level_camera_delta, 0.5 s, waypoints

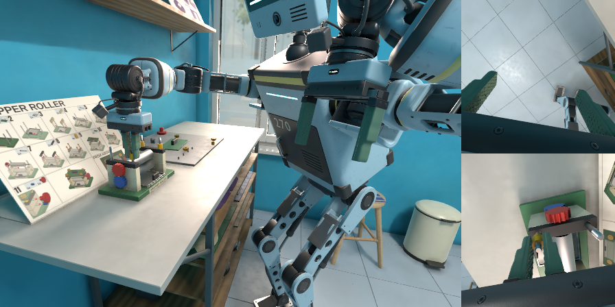R -273 236 667, 0 100 1, -97 -1 26, 14. L 157 103 371, -14 98 -15, -41 8 91, 110. Base. Camera 370, 1 32 95, 100 -4 0

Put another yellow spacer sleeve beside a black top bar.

R500512500500500499486 L500500500502501499500 B500500500
